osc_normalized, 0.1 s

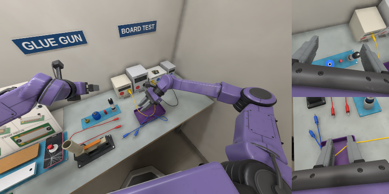R 464 -71 864, -15 74 -66, 98 21 1, 30. L 534 188 1007, 74 -11 -67, -14 -99 0, 94. Base. Head -13 48. Camera 127 -18 1334, 65 -15 -74, -23 -97 0

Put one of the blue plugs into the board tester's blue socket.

[-0.059, 0.024, -0.006, 0.000, -0.001, 0.110, 0.36, 0.000, 0.000, 0.000, 0.000, 0.000, 0.000, -1.00, 0.000, 0.000, 0.000, 0.000, 0.000]
